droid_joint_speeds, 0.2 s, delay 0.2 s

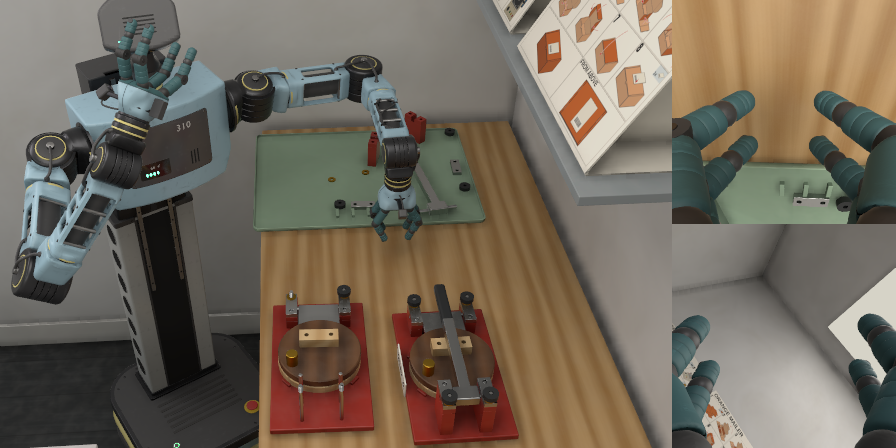R joints 65 28 -26 111 -1 29 120, 350 -67 679, -26 61 75, 29 -70 66, 99, tips 19 -58 131, 19 58 131, -19 58 131, -19 -58 131. L joints 72 84 -76 110 87 -89 87, 411 404 100, -2 2 -100, -49 -87 -1, 39, tips 19 28 131, 19 -27 131, -19 -28 131, -19 27 131. Torso joints 729. Base. Camera 1540 -517 1282, -65 43 -63, 56 83 0

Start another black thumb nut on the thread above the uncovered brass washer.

[0.00, 0.00, 0.00, -0.01, 0.00, 0.00, 0.00, 0.11, 0.000, 0.000, 0.000, 0.000, 0.000, 0.000, 0.000, 0.000, 0.000, 0.000, 0.000, 0.000, -0.12, 0.42, -0.02, -0.50, 0.25, 0.15, 0.40, 0.66, 0.000, 0.000, 0.000, 0.000, 0.000, 0.000, 0.000, 0.000, 0.000, 0.000, 0.000, 0.000, 0.000, 0.000, 0.000, 0.00]
